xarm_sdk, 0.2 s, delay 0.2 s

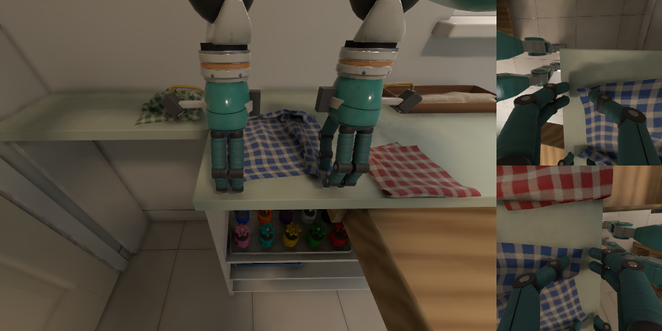R 410 -138 821, -17 1 -99, -99 0 17, 27, tips 0 -22 145, 12 22 147, -12 22 146. L 400 26 821, -18 0 -98, 98 -1 -18, 27, tips 0 22 145, 12 -22 147, -12 -22 146. Base. Head 0 44. Camera 190 0 1045, 72 0 -69, 0 -100 0
right.set_servo_cartesian([410.2, -138.4, 821.0, 170.3, 0.3, -89.9])
right.set_gripper_position(180)
right.move_thumb(0.0, -22.1, 144.8)
right.move_index(11.5, 21.5, 146.8)
right.move_middle(-11.5, 21.9, 146.5)
left.set_servo_cartesian([400.2, 26.2, 820.5, -169.6, 0.2, 89.6])
left.set_gripper_position(182)
left.move_thumb(0.0, 22.2, 145.2)
left.move_index(11.5, -21.9, 146.8)
left.move_middle(-11.5, -22.1, 146.5)
base.move(0.0, 0.0, 0.0)
head.move(0.0, 44.0)

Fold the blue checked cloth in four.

right.set_servo_cartesian([394.5, -148.4, 817.6, 171.5, -0.2, -90.3])
right.set_gripper_position(202)
right.move_thumb(0.0, -25.1, 146.8)
right.move_index(11.5, 21.7, 146.8)
right.move_middle(-11.5, 22.0, 146.4)
left.set_servo_cartesian([387.0, 41.5, 815.6, -170.9, -0.3, 89.9])
left.set_gripper_position(203)
left.move_thumb(0.0, 25.5, 146.5)
left.move_index(11.5, -22.0, 146.7)
left.move_middle(-11.5, -22.2, 146.4)
base.move(-0.1, 0.0, 0.0)
